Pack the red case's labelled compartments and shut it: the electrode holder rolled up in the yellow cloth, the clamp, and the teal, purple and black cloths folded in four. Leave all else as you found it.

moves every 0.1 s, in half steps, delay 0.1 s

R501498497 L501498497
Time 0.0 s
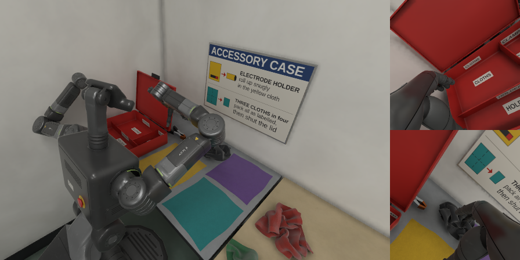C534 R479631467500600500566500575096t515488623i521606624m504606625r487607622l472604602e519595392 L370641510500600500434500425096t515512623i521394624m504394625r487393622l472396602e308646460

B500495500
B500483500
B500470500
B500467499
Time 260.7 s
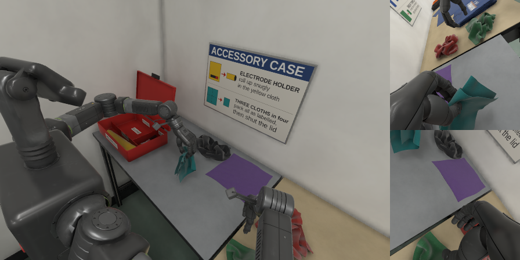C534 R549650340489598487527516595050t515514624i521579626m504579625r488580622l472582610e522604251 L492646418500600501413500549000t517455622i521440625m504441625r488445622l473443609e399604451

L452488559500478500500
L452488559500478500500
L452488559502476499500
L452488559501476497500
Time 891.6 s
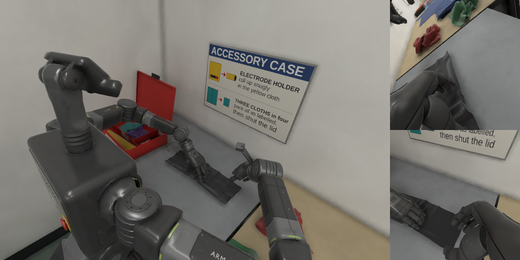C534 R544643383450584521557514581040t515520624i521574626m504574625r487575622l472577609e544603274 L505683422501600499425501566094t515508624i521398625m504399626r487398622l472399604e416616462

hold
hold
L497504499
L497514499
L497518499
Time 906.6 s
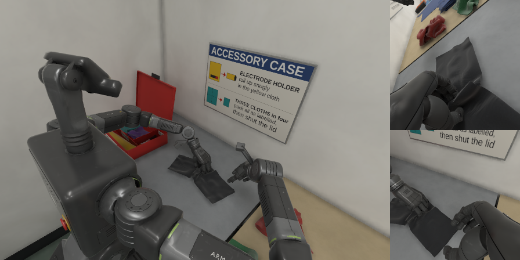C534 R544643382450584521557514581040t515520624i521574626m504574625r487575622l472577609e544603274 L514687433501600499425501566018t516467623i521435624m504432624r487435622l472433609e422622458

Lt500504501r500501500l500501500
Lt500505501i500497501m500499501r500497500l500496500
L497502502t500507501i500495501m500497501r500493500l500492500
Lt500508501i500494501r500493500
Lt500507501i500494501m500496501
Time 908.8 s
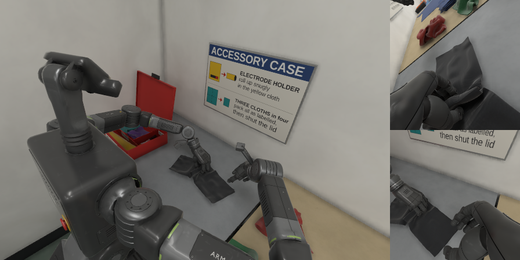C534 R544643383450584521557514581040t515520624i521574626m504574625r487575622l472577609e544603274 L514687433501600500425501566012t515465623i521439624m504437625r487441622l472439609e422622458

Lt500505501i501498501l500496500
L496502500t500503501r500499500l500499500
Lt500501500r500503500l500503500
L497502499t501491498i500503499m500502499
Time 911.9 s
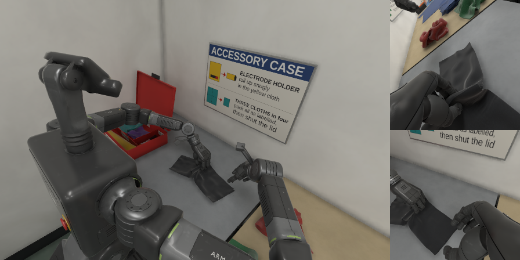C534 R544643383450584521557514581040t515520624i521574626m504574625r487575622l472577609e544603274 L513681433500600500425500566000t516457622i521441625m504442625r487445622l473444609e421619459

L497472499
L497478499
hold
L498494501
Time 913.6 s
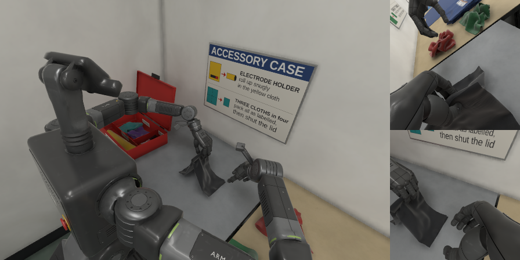C534 R544643383450584521557514581040t515520624i521574626m504574625r487575622l472577609e544603274 L512656430497600502425497566000t516457622i521441625m504442625r487445622l473444609e421605461

L496440493505500504500e507456496
L494440494506500506500
L494438494504500507500
L492438495504500507500
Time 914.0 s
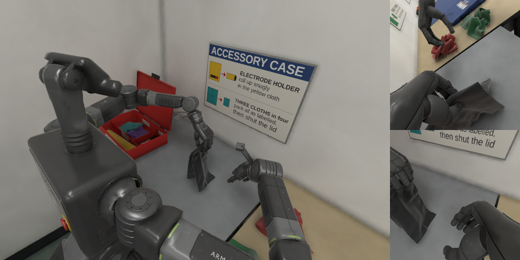C534 R544643383450584521557514581040t515520624i521574626m504574625r487575622l472577609e544604274 L512643428494600505425492565000t516457622i521441625m504442625r487445622l473444609e423594460

L490442499506500506500
L486446504506500506500
L478452511e490470499
L470456516502500503500e477474505
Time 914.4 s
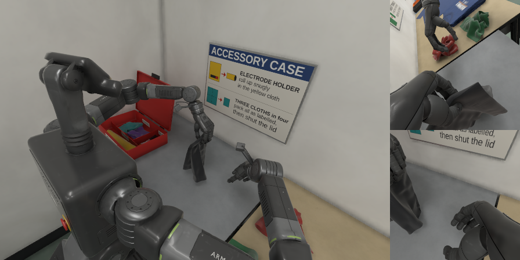C534 R544643383450584521557514581040t515520624i521574626m504574625r487575622l472577609e544603274 L510631429489599509425486565000t516457622i521441625m504442625r487445622l473444609e423588459

L462462523e470478509
L460466526
L458466528501500502500
L457466529
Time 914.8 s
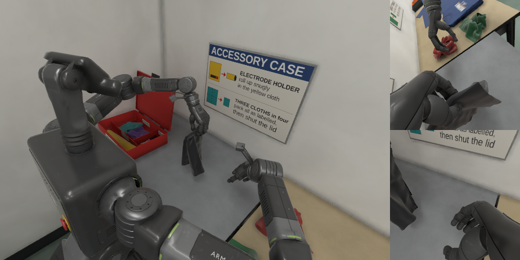C534 R544643383450584521557514581040t515520624i521574626m504574625r487575622l472577609e544603274 L502624433488599510425485565000t516457622i521441625m504442625r487445622l473444609e416584461

L457466529501500502500
L457470529501500502500
L455474530
L454478532501500502500e462488507
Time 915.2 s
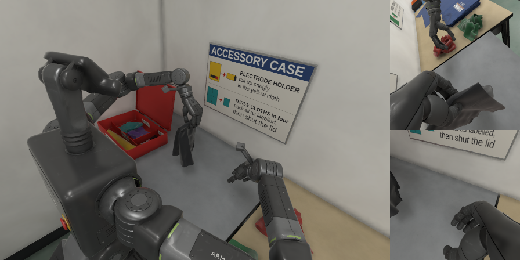C534 R544643383450584521557514581040t515520624i521574626m504574625r487575622l472577609e544603274 L494618439487599511426483565000t516457622i521441625m504442625r487445622l473444609e408583463

L453482535501500502500
L453488535501500502500
L453490535501500502500
L452494536501500502500
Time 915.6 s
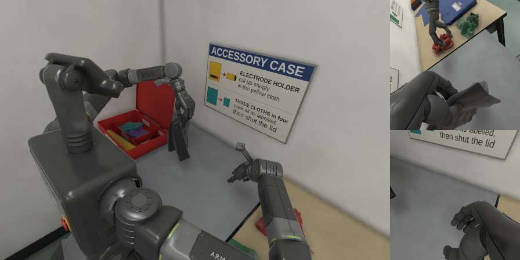C534 R544643383450584521557514581040t515520624i521574626m504574625r487575622l472577609e544604274 L485615447486598511426482565000t516457622i521441625m504442625r487445622l473444609e400582464

L452494536
L452494536501500502500
L452494536e462496502
L452494536501500502500e459500501
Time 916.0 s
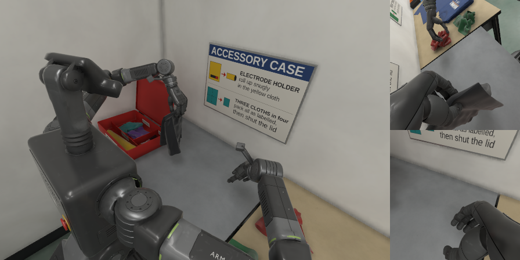C534 R544643383450584521557514581040t515520624i521574626m504574625r487575622l472577609e544604274 L475614454485598512426481565000t516457622i521441625m504442625r487445622l473444609e392583466

L455492534503500501500e463502501
L459496529e471506501
L466494525501500502500e477502500
L475496517e486500499
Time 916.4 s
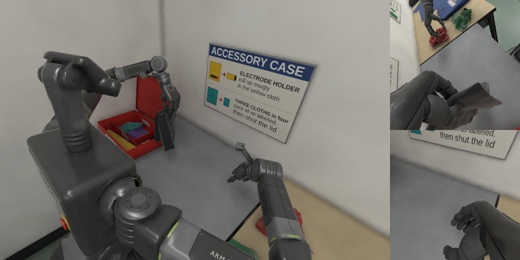C534 R544643383450584521557514581040t515520624i521574626m504574625r487575622l472577609e544603274 L467613461485598513426480564000t516457622i521441625m504442625r487445622l473444609e386583466

L486496508501500502500
hold
L497498499
hold
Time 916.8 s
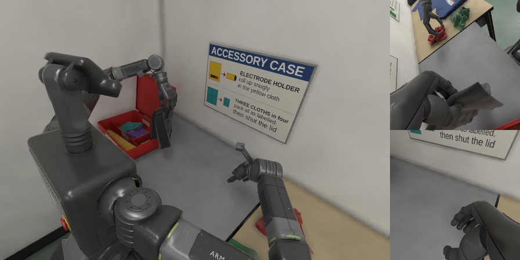C534 R544643383450584521557514581040t515520624i521574626m504574625r487575622l472577609e544604274 L464613463484598513426479564000t516457622i521441625m504442625r487445622l473444609e384583466

hold
hold
L490498506
L480498514501502502500
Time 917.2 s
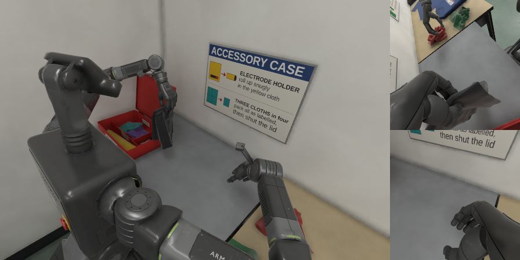C534 R544643383450584521557514581040t515520624i521574626m504574625r487575622l472577609e544604274 L464613463484598514426479564000t516457622i521441625m504442625r487445622l473444609e383584466

L470498523
L463498527504502502500
L456498531504502502500
L452498533504502502500
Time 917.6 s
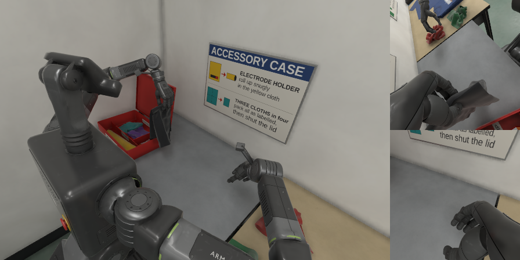C534 R544643383450584521557514581040t515520624i521574626m504574625r487575622l472577609e544604274 L459613468483597515427477565000t516457622i521441625m504442625r487445622l473444609e380584466

L451498534503502505500
L451498534503504505500
L452498536505504504500e474498495
L453498535e474498495
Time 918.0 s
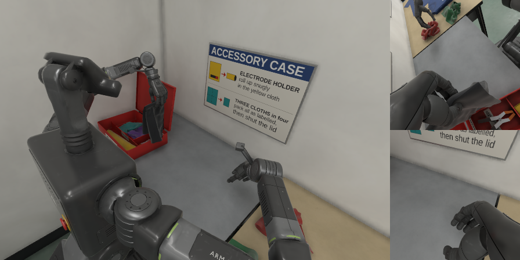C534 R544643383450584521557514581040t515520624i521574626m504574625r487575622l472577609e544604274 L449613475481597518429474566000t516457622i521441625m504442625r487445622l473444609e375586465

L453498535504502502500e476500496
L453498535505502504500e479504496
L453500535505502504500e482504497
L454500537505502504500e481502495
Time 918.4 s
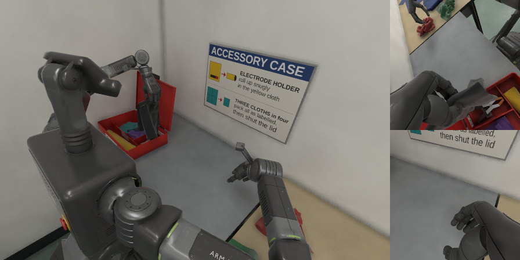C534 R544643383450584521557514581040t515520624i521574626m504574625r487575622l472577609e544603274 L438613484479595521431470566000t516457622i521441625m504442625r487445622l473444609e368586464

L455502539504500507500e482500494
L457502537504500507500
L457502537506500506500
L458502539505500504500
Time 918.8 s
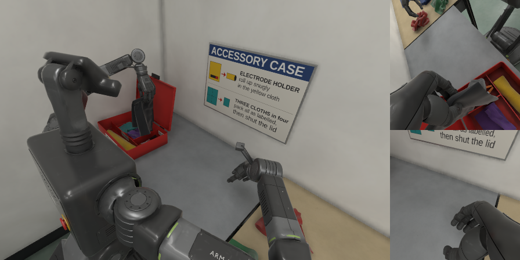C534 R544643383450584521557514581040t515520624i521574626m504574625r487575622l472577609e544603274 L429614492475594524433465565000t516457622i521441625m504442625r487445622l473444609e365586463

L458502539505500504500
L458504539506500506500
L457504537506500506500
L457504537506500506500
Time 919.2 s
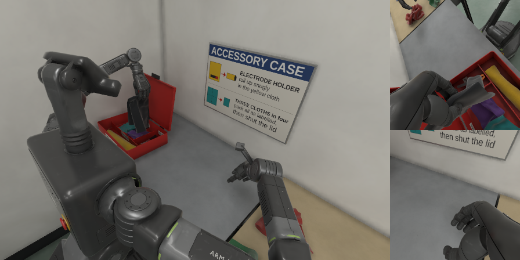C534 R543643383450584521557514581040t515520624i521574626m504574625r487575622l472577609e544603274 L420614501472592527434461564000t516457622i521441625m504442625r487445622l473444609e364587463

L458504539505500504500
L458504539505500504500
L460508538506500506500
L459510536506500506500e497494499
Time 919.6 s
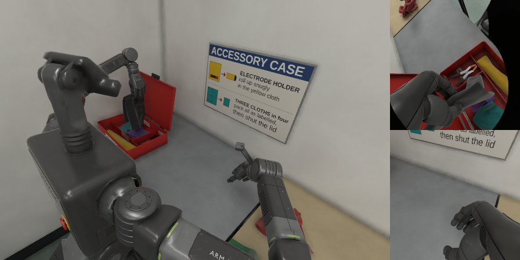C534 R543643383450584521557514581040t515520624i521574626m504574625r487575622l472577609e544603274 L411616509469590530435457563000t516457622i521441625m504442625r487445622l473444609e363588463

L459512536506500506500
L459512536505500504500
L460514538505500504500
L460516538506500506500
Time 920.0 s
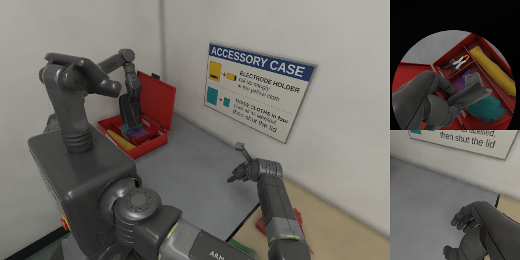C534 R543643383450584521557514581040t515520624i521574626m504574625r487575622l472577609e544604274 L404618516466588533437453561000t516457622i521441625m504442625r487445622l473444609e362588462

L461514535506500506500
L461514535506500506500
L459516536505500504500
L462518537505500504500
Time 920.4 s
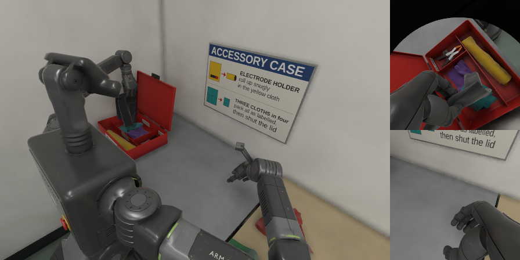C534 R543643383450584521557514581040t515520624i521574626m504574625r487575622l472577609e544604274 L395622524463586536438448559000t516457622i521441625m504442625r487445622l473444609e363589463

L462520534505500504500
L462520534505500504500
L466522532505500504500
L468522529
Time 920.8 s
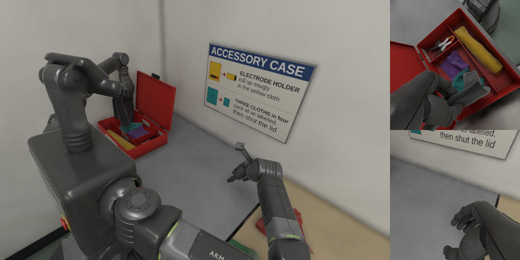C534 R543643383450584521557514581040t515520624i521574626m504574625r487575622l472577609e544604274 L387626532461584538440445558000t516457622i521441625m504442625r487445622l473444609e365590464

L474518523
L482512516501502502500
L491504508
L498498501503500501500
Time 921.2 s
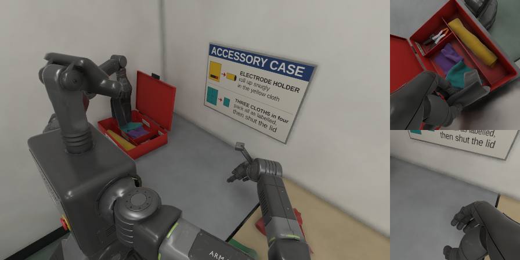C534 R543643383450584521557514581040t515520624i521574626m504574625r487575622l472577609e544604274 L382631538459583539441444558000t516457622i521441625m504442625r487445622l473444609e368591465

L501496497
hold
hold
hold
